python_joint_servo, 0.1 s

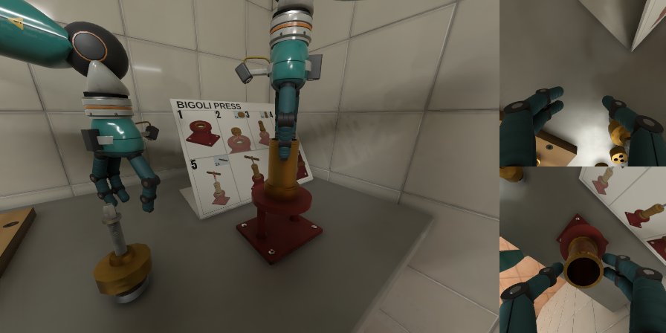R joints 108 47 -70 98 96 -94 87, 481 -60 176, 0 -1 -100, 98 -20 0, 57, tips 0 -37 145, 12 36 147, -12 37 147. L joints 98 71 -82 110 -89 77 -47, 473 219 76, 1 0 -100, -32 -95 -1, 57, tips 0 38 146, 12 -36 147, -12 -36 147. Torso joints 428. Base. Head 0 17. Camera 196 0 227, 96 0 -30, 0 -100 0
right.servo_j([1.886, 0.825, -1.221, 1.716, 1.668, -1.646, 1.514])
right.gripper.move(0.057)
right.move_thumb(0.000, -0.037, 0.145)
right.move_index(0.012, 0.036, 0.147)
right.move_middle(-0.012, 0.037, 0.147)
left.servo_j([1.718, 1.237, -1.439, 1.920, -1.560, 1.339, -0.827])
left.gripper.move(0.057)
left.move_thumb(0.000, 0.038, 0.146)
left.move_index(0.012, -0.036, 0.147)
left.move_middle(-0.012, -0.036, 0.147)
torso.move(0.428)
base.move(0.000, 0.000, 0.000)
head.move(0.000, 0.301)

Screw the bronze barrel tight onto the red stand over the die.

right.servo_j([1.867, 0.825, -1.194, 1.727, 1.649, -1.659, 1.025])
right.move_thumb(0.000, -0.038, 0.145)
left.servo_j([1.720, 1.238, -1.438, 1.921, -1.559, 1.340, -0.827])
left.gripper.move(0.058)
left.move_middle(-0.012, -0.037, 0.147)
head.move(0.001, 0.301)
